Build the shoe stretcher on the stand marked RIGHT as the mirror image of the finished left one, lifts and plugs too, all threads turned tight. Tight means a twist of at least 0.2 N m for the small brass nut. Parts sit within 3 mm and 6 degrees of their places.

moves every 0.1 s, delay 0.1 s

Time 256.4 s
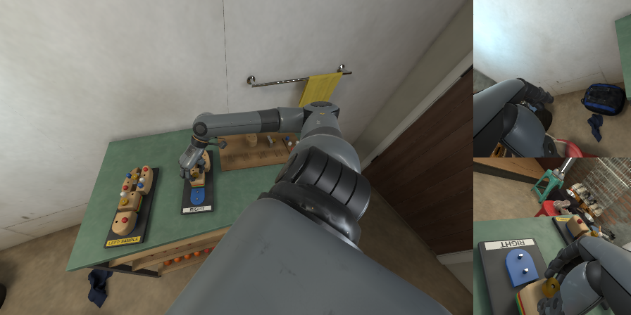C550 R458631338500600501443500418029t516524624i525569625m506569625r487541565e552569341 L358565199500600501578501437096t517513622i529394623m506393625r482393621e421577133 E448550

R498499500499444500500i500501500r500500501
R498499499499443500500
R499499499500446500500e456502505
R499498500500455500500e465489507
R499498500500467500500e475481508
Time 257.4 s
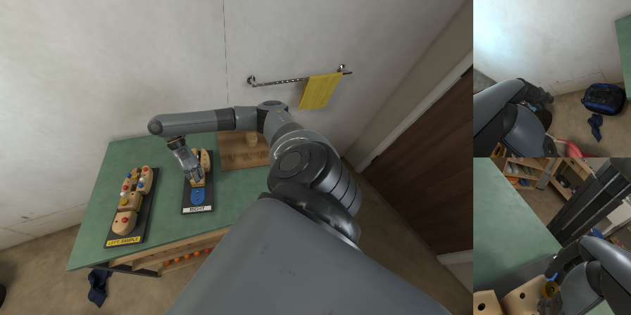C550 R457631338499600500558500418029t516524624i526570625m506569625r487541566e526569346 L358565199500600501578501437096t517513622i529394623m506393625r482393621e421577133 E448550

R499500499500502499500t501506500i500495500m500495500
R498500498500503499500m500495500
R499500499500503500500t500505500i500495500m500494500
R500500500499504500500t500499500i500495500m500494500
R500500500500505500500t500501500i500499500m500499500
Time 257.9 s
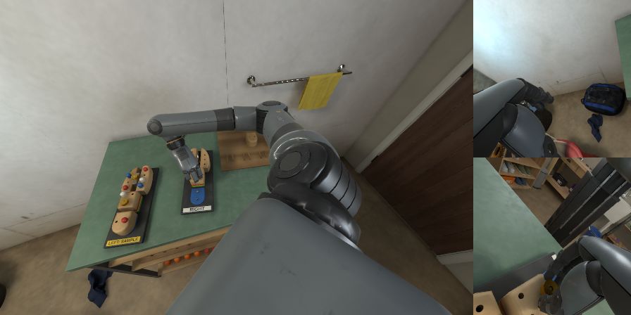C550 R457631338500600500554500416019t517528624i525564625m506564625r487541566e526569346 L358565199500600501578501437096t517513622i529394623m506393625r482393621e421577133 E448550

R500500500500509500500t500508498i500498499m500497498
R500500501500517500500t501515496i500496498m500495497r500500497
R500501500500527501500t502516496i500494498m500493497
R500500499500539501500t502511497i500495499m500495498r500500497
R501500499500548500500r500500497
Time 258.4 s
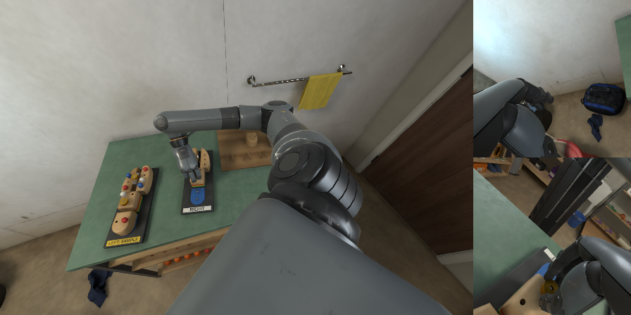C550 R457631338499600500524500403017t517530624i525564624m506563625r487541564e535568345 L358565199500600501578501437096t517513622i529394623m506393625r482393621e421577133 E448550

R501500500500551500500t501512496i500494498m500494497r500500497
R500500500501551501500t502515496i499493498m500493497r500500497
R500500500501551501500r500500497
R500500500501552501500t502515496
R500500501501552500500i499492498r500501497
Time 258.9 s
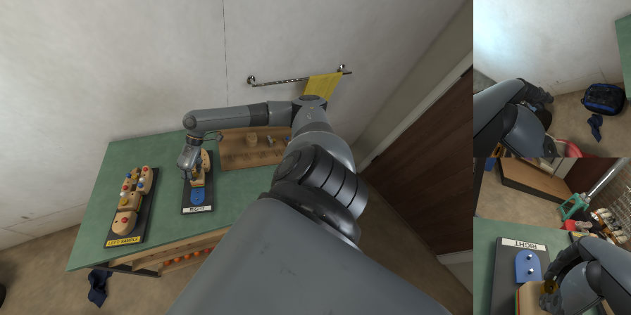C550 R457631338500600501435501424017t517531623i525564625m506563624r487541559e556559342 L358565199500600501578501437096t517513622i529394623m506393625r482393621e421577133 E448550

R500501501501551500500
R500501501502549501500
R500501499501550501500r500501499
R499500499500552501500
R499500500500555501500
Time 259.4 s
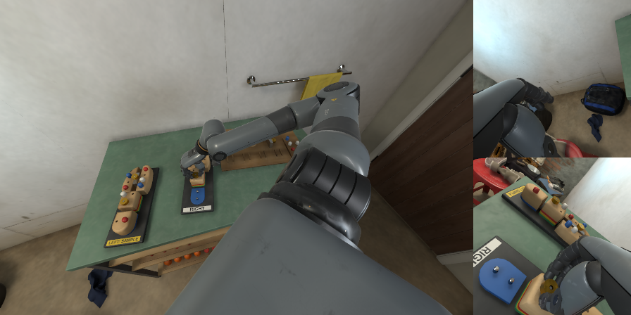C550 R457631338502600500400502506016t517531624i525564625m506563624r487542557e567558336 L358565199500600501578501437096t517513622i529394623m506393625r482393621e421577133 E448550

R499500500501554501500
R500500501502553501500
R500500501502553500500
R500500501501552499500
R500499501501548499500
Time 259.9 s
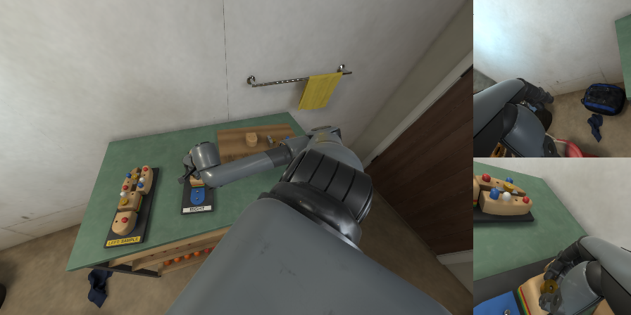C550 R457631338500600499450501587016t517530624i525564625m506563624r486542556e558589328 L358565199500600501578501437096t517513622i529394623m506393625r482393621e421577133 E448550

R500499500501541499500
R500499500501529499500
R500499500501515499500
hold
Rt502511496i500494498m500495498
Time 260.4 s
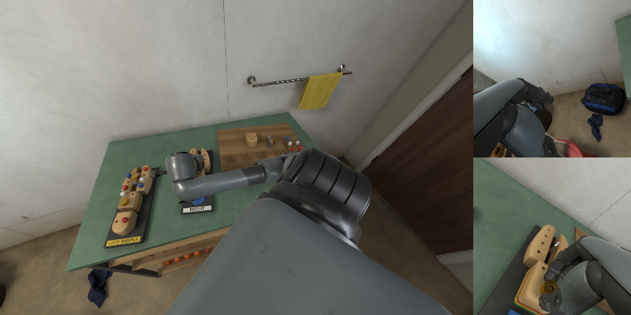C550 R457631338499600499502501600016t517530624i525564625m506563624r486542556e546600324 L358565199500600501578501437096t517513622i529394623m506393625r482393621e421577133 E448550

Rt502510497m500496498
R500499500500499499500t501506498i500497499m500497499
R500499500500497500500t500502500i500499500m500499500
R500499500500492500500t499500500i500501500m500501500
R500499500500482500500t500499500i500502500m500502500e519483509
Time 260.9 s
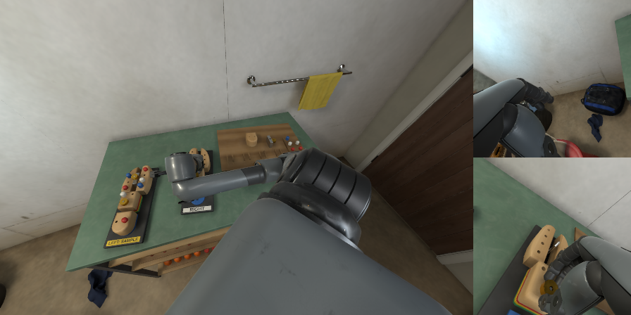C550 R457631338500600499496501600019t517528624i525564625m506563625r486542556e547599324 L358565199500600501578501437096t517513622i529394623m506393625r482393621e421577133 E448550

R500499500500469500500t500499500i500502500m500502500
R501500500500457500500t500498500i500503500m500502500
R502500500500448500500t500496500i500504500m500504500r500499503
R502500500499444500500r500498506e538439514
R501500499499445501500r500498507
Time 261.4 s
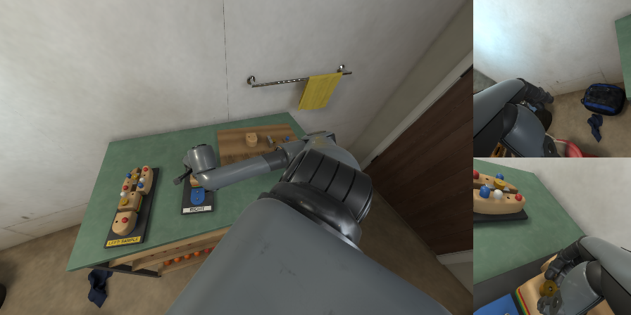C550 R457631338501600500426501567028t517524624i526569625m506568625r487541559e565577331 L358565199500600501578501437096t517513622i529394623m506393625r482393621e421577133 E448550

R500500499499445501500r500499506
R500500500499448500500t500501500r500500504
R500499502499456501500r500500503
R501499502499463501500
R501499502499466500500
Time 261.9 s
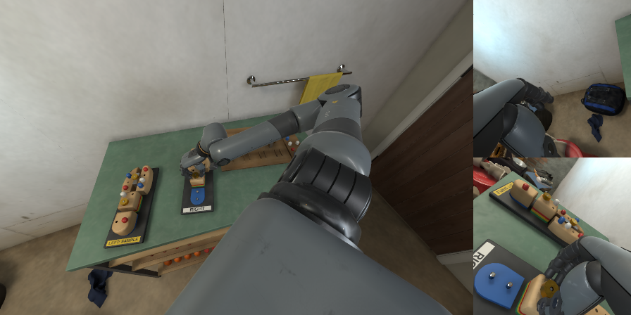C550 R457631338500600501401500486028t517524624i526570625m506569625r487540566e565551338 L358565199500600501578501437096t517513622i529394623m506393625r482393621e421577133 E448550

R501499501499464500500
R500500500499462500500
R499500499499460500500
R500499499499454499500
R500499500499447499500e463527510
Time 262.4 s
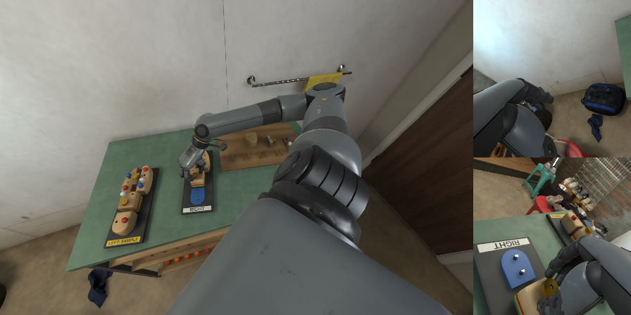C550 R457631338499600501435500424028t517525624i526570625m506569625r487540566e555557343 L358565199500600501578501437096t517513622i529394623m506393625r482393621e421577133 E448550

R499500500499444499500
R499500499499444499500
R499500499499444499500e452512506
R500499499500446499500
R500499500500455499500
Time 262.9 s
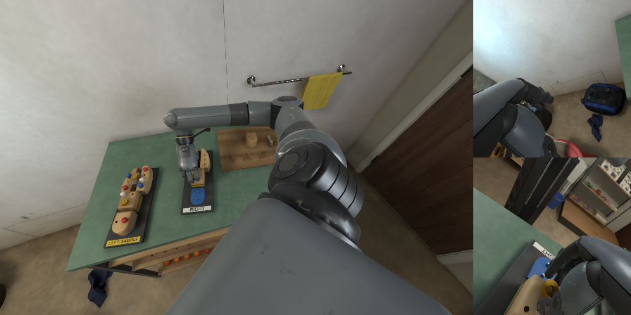C550 R457631338498600499530500405028t517525624i526570625m506569625r487540566e532566346 L358565199500600501578501437096t517513622i529394623m506393625r482393621e421577133 E448550

R500500500500467498500
R500500500500482499500
hold
hold
hold
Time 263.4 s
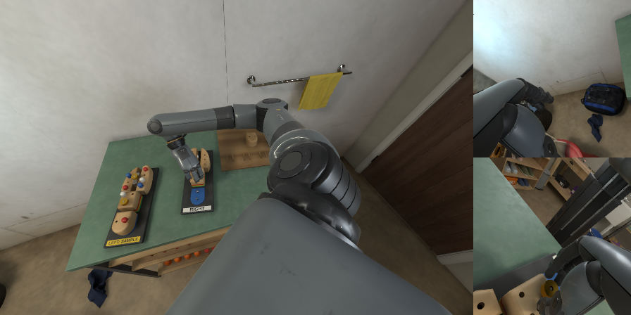C550 R457631338499600499557500418028t517525624i526570625m506569625r487540566e526567346 L358565199500600501578501437096t517513622i529394623m506393625r482393621e421577133 E448550

Rt500504500i500497500m500496500
R500500499501501499500t500506500i500495500m500494500
R500501498501503499500
R500501499501504499500t500502500i500495500m500494500
R500500500500504500500t500500499i500495500m500494500
R500500500500505500500t500503499i500499500m500499499
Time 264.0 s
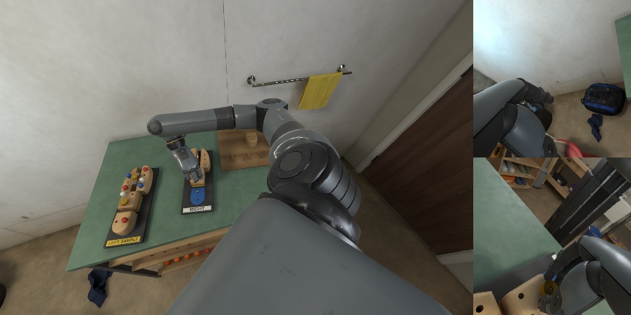C550 R457631338500600500554500416020t517527624i525565625m506563625r487540566e526567346 L358565199500600501578501437096t517513622i529394623m506393625r482393621e421577133 E448550

R500500500500508500500t501510498i500497499m500497498r500500499
R500500501500517500500t501517496i500495498m500495497r500500497
R501500500500528500500t502519495i499493498m500493497
R501500499500539501500t502517495r500500497
R501500499500548501500i499492497m500492496r500500497
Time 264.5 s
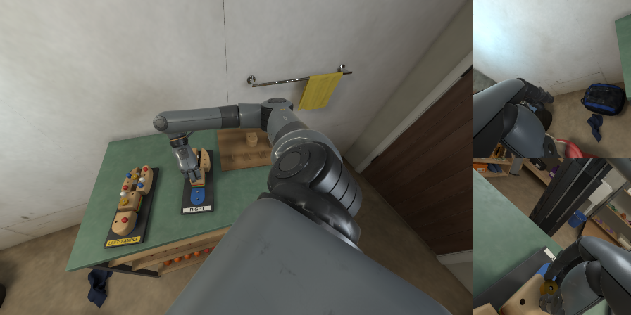C550 R457631338500600500524500403017t516530624i525564625m506562625r487540564e535566346 L358565199500600501578501437096t517513622i529394623m506393625r482393621e421577133 E448550

R501500499500551500500m500492497
R501500500500552500500r500500497
R501500500501552501500
R501500500501552501500t503516495r500501497
R501500500501552501500
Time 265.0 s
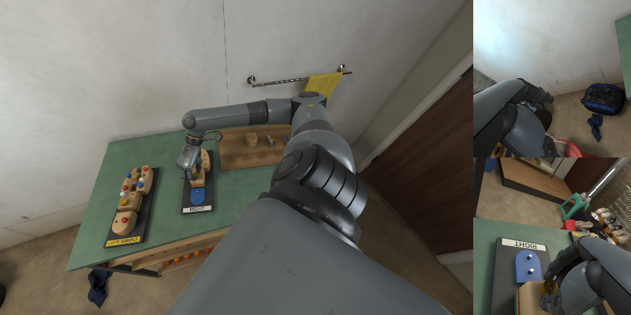C550 R457631338501600501435501424017t516530623i525564624m506562625r487540560e556557342 L358565199500600501578501437096t517513622i529394623m506393625r482393621e421577133 E448550

R501501501501551501500
R501501500502548501500i499491498r500501498
R500501499502548501500
R499500498500554501500
R499500499499557502500
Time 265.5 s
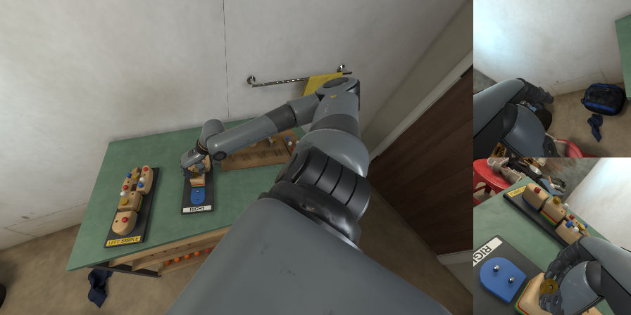C550 R457631338503600501400502505017t517530623i525565625m506562625r487542557e566555337 L358565200500600501578501437096t517513622i529394623m506393625r482393621e421577133 E448550

R499500499500555502500
R499499500501553501500
R499499500501553500500
R499499500501552500500
R500499500501549500500
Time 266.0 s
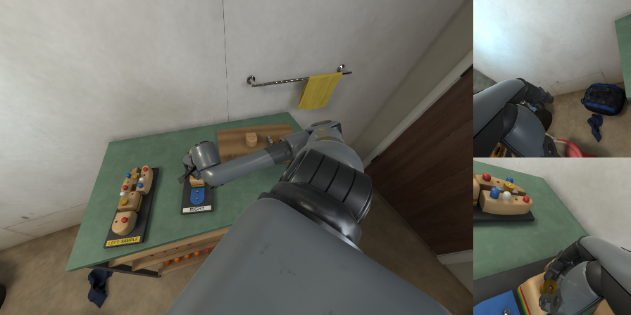C550 R457631338500600498450502587017t517530623i525564625m506562625r487542556e558586330 L358565199500600501578501437096t517513622i529394623m506393625r482393621e421577133 E448550

R500499500501541500500
R500499500501529500500
R500499500501515499500
hold
R500499500
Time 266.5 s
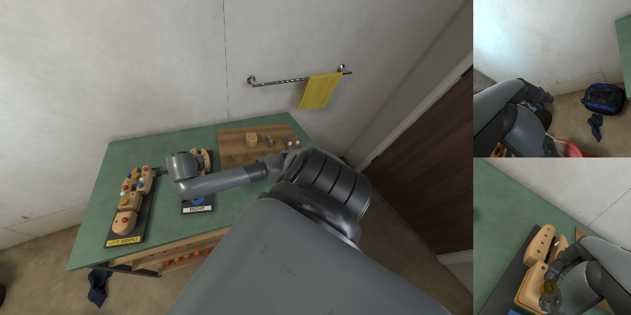C550 R457631338499600499502501600017t517530623i525564625m506562625r487542556e546597326 L358565199500600501578501437096t517513622i529394623m506393625r482393621e421577133 E448550

hold
R500499500500499500500t501510498i500495499m500496499
R499499500501497500500t500502500i500499500m500499500
R499499500501492500500t500499500i500501500m500501500
R499499500500482500500t500499500i500501500m500501500e517483508
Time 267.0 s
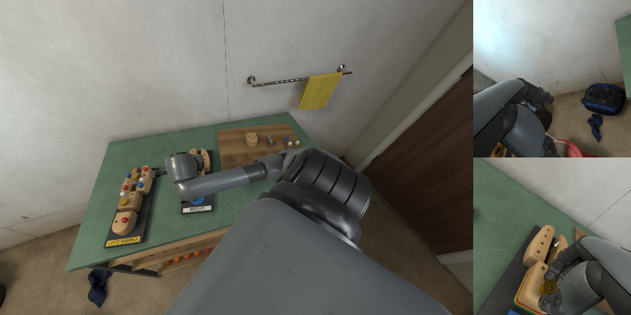C550 R457631338500600500496500600019t517528624i525565625m506563625r487542556e547596327 L358565199500600501578501437096t517513622i529394623m506393625r482393621e421577133 E448550

R499499500500470500500t500498499i500502499m500502499
R500500500500457500500t500498500i500503500m500502500
R501500499499448500500t500496500i500504500m500506500r500499503e544447512
R502500499499445500500m500505500r500499505
R501500499499445501500t500498500r500499508
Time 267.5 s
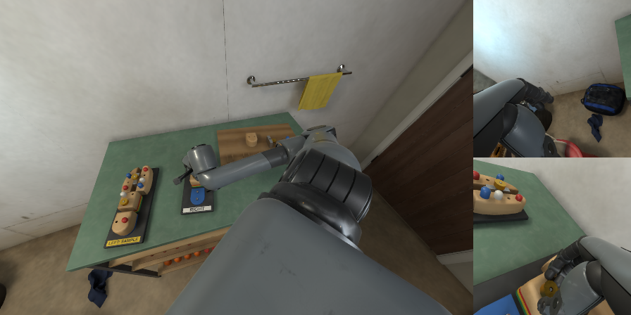C550 R457631338501600500426501567028t517524624i526569625m506569625r487541559e565574332 L358565199500600501578501437096t517513622i529394623m506393625r482393621e421577133 E448550

R500500499499447501500t500500499e509437513
R500499500499451501500t500501500r500499505
R500499502499458501500
R500499503499464501500
R501499503499467500500
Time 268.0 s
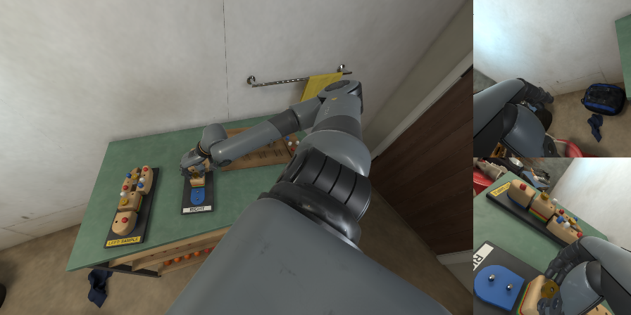C550 R457631338500600500401500489029t517524624i526570625m506570625r487540566e564549339 L358565199500600501578501437096t517513622i529394623m506393625r482393621e421577133 E448550

R501499501499466500500
R500500500499463500500
R499500499499461500500
R499499499499455499500
R500499499499449499500
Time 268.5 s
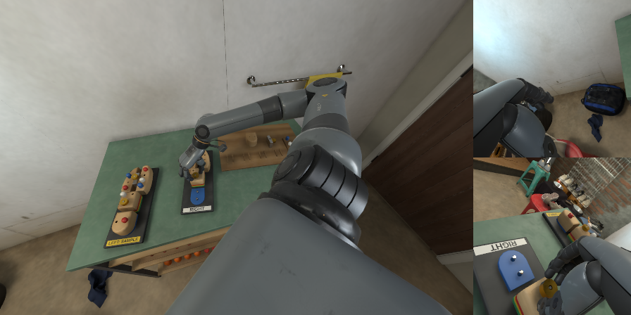C550 R457631338499600500431500428029t517524624i526570625m506570625r487540566e554554343 L358565199500600501578501437096t517513622i529394623m506393625r482393621e421577133 E448550

R500499499499445499500e457525510
R500500499499444499500
R499500500500444499500e452515506
R499500500500444499500
R499499500500452499500e462507501
